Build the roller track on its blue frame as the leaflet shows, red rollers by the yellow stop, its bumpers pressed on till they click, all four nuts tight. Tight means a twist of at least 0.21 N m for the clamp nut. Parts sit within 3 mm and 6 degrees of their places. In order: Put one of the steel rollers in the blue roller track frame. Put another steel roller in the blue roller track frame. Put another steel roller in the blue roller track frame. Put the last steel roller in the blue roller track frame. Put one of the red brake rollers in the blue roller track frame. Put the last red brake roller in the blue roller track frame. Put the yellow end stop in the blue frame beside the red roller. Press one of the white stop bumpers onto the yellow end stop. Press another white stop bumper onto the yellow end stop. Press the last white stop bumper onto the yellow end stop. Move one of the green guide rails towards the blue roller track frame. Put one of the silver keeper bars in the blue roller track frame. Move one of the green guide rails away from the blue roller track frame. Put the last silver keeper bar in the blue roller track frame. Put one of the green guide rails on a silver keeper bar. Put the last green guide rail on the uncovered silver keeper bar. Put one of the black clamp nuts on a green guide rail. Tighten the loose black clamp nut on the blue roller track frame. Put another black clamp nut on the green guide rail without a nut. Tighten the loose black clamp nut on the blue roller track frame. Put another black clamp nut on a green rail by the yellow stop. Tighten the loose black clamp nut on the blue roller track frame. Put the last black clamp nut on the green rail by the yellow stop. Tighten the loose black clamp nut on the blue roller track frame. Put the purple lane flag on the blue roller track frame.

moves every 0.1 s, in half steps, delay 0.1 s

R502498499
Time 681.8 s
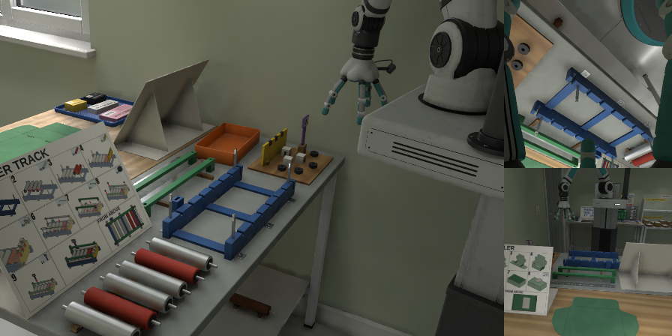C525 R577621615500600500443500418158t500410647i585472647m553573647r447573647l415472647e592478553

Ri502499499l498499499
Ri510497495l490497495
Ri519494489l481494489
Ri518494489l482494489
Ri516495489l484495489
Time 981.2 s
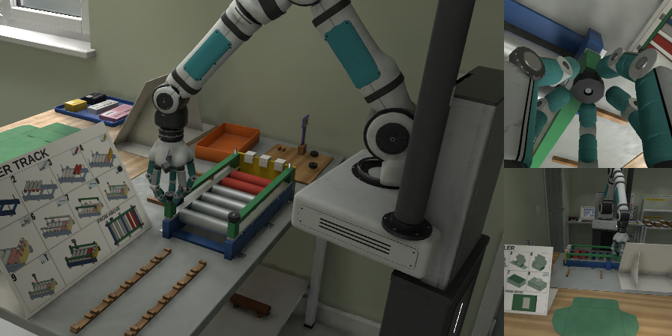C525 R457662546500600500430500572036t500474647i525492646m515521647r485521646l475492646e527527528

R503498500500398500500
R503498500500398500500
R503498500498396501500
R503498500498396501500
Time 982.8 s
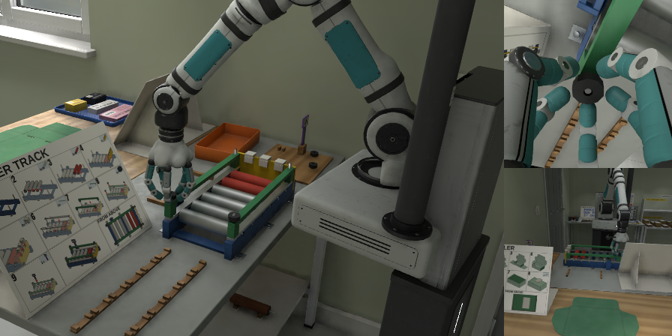C525 R457662546500600500565500424036t500474647i525492646m515521647r485521646l475492646e527527528

R503498500498436501500
R503498500498474501500
hold
hold
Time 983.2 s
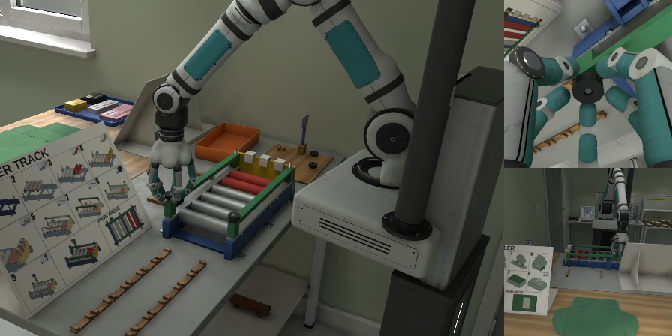C525 R457662546500600500589500454036t500474647i525492646m515521647r485521646l475492646e527527528

R503498500500502500500t500501500m499499500r501499500
R503498500500504500500t500505500i496501500m497496500r503497500l504501500
R503498500500508500500i493502500r503496500
R503498500500518500500t500505500i496501500m497496500r503496500
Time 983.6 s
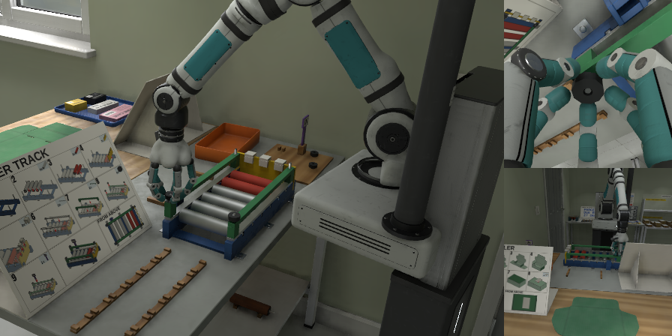C525 R457662546500600500588500452032t500476647i524492646m514519647r486520647l477492646e527527528

R503498500500552500500t500505500i496502500m497495500r503496500l504501500
R503498500500586500500t500505500i500501500r503496500l504501500
R503498500500602500500t500504497i494502497m495495496r503495497l505502497
R503498500500606500500t500516490i478507487m485481485r513481486l521507487
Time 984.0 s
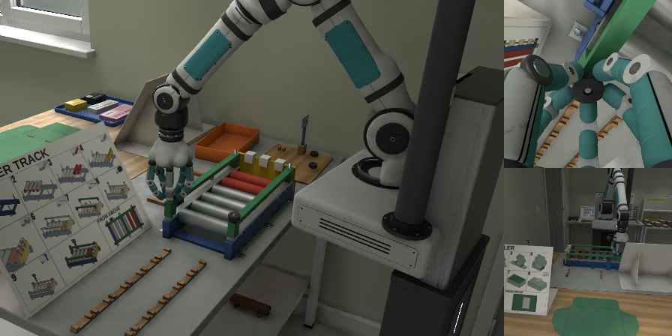C525 R457662546500600500558500418025t500480648i521493647m513516648r488517647l479493647e527527528

R503498500500606500500t500525483i467510476m478472473r520472475l532510476
R503496500500606500500t500526482i466511473m477471471r521471472l534511473
R503496500500606500500t500529479i464511469m475469466r523468467l537513469
R503494500500606500500i464511469m474469466
